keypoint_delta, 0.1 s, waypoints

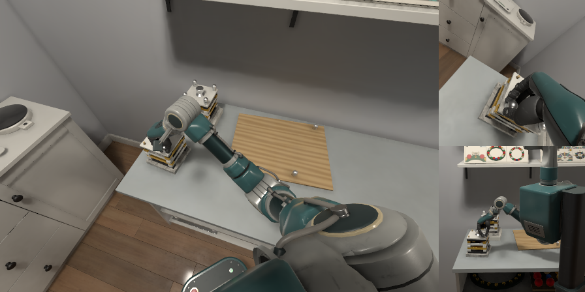R -192 523 369, 1 100 -1, -92 1 40, 7, tips 16 36 125, 21 58 126, 1 58 127, -10 40 66, -21 39 60. Base. Head -26 54. Camera 672, 0 81 59, 100 0 0

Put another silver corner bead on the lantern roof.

R500501499494501502507500497t501516495i499494498m502491496r500500500l500500500 B500500500 E501500
